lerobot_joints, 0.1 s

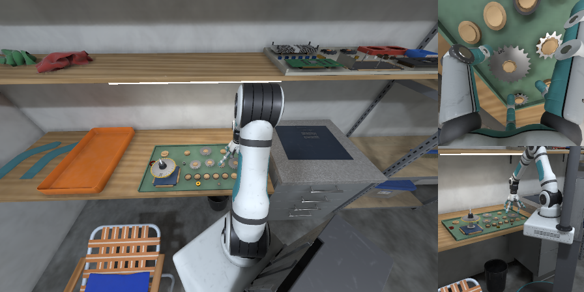R joints 40 24 115 0 41 -16, 424 -302 72, 0 1 -100, 92 -40 0, 106, tips 0 -61 147, 113 -37 129, 36 49 146, -36 49 147, -113 -37 129. Torso joints 632. Base. Camera 7 137 781, 57 -42 -71, -59 -81 0
{"j1.pos": 39.8, "j2.pos": 24.2, "j3.pos": 115.1, "j4.pos": 0.3, "j5.pos": 40.9, "j6.pos": -16.3, "grip.pos": 67, "thumb_x.pos": 0.0, "thumb_y.pos": -61.1, "thumb_z.pos": 146.8, "index_x.pos": 112.6, "index_y.pos": -36.7, "index_z.pos": 129.4, "middle_x.pos": 35.5, "middle_y.pos": 49.0, "middle_z.pos": 146.5, "ring_x.pos": -35.8, "ring_y.pos": 49.1, "ring_z.pos": 146.6, "little_x.pos": -112.8, "little_y.pos": -36.7, "little_z.pos": 129.1, "t1.pos": 632.1, "forward.pos": 0.0, "left.pos": 0.0, "turn_left.pos": 0.0}

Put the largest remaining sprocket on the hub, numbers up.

{"j1.pos": 40.4, "j2.pos": 25.6, "j3.pos": 115.0, "j4.pos": -0.3, "j5.pos": 39.6, "j6.pos": -17.0, "grip.pos": 67, "thumb_x.pos": 0.0, "thumb_y.pos": -61.3, "thumb_z.pos": 146.8, "index_x.pos": 112.8, "index_y.pos": -36.7, "index_z.pos": 129.4, "middle_x.pos": 34.9, "middle_y.pos": 48.4, "middle_z.pos": 146.5, "ring_x.pos": -35.3, "ring_y.pos": 48.4, "ring_z.pos": 146.7, "little_x.pos": -113.3, "little_y.pos": -36.6, "little_z.pos": 128.5, "t1.pos": 632.1, "forward.pos": 0.1, "left.pos": 0.0, "turn_left.pos": 0.0}
